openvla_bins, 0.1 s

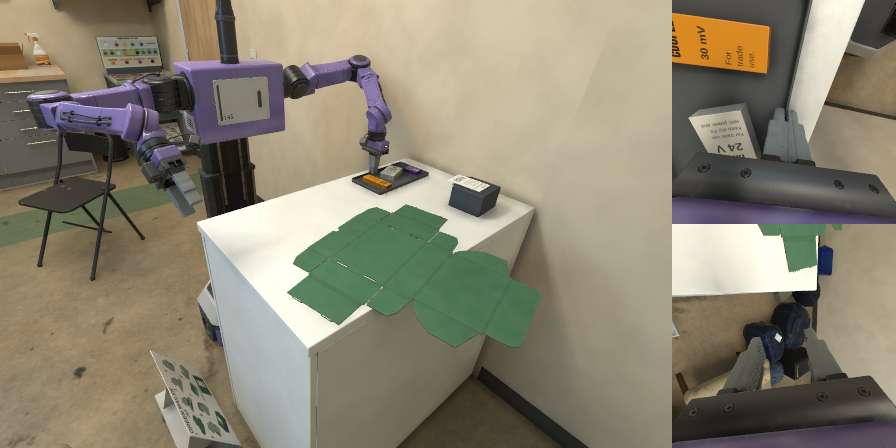R -318 -42 757, 54 84 -2, 56 -38 -74, 50. L 146 -213 1359, -4 85 52, -66 -41 62, 3. Base. Camera 1442, 4 -85 -52

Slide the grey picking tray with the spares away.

128 128 128 128 128 128 135 128 128 128 128 128 128 0 128 128 128
